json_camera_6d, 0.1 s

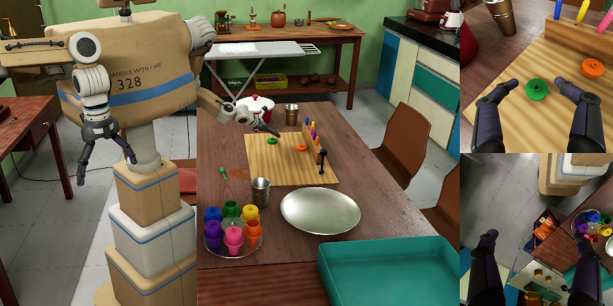R -311 43 1028, 2 88 48, 74 -34 59, 126, tips 0 -74 146, 0 74 147. L 198 -95 1892, 62 30 72, 63 36 -69, 61, tips 0 39 146, 0 -39 146. Base. Camera 882, -2 -88 -48
{"right": {"position": [-0.311, 0.043, 1.028], "rotation": [-0.675, -0.341, 0.654, 0.737, -0.336, 0.586], "gripper": 0.126, "thumb": [0.000, -0.074, 0.146], "index": [0.000, 0.074, 0.147]}, "left": {"position": [0.198, -0.095, 1.892], "rotation": [0.470, -0.882, -0.040, 0.625, 0.364, -0.690], "gripper": 0.061, "thumb": [0.000, 0.039, 0.146], "index": [0.000, -0.039, 0.146]}, "base": [0.000, 0.000, 0.000]}

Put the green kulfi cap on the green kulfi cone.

{"right": {"position": [-0.311, 0.043, 1.028], "rotation": [-0.675, -0.341, 0.654, 0.737, -0.336, 0.586], "gripper": 0.126, "thumb": [0.000, -0.074, 0.146], "index": [0.000, 0.074, 0.147]}, "left": {"position": [0.198, -0.091, 1.895], "rotation": [0.470, -0.882, -0.040, 0.624, 0.365, -0.691], "gripper": 0.061, "thumb": [0.000, 0.040, 0.146], "index": [0.000, -0.039, 0.146]}, "base": [0.000, 0.000, 0.000]}
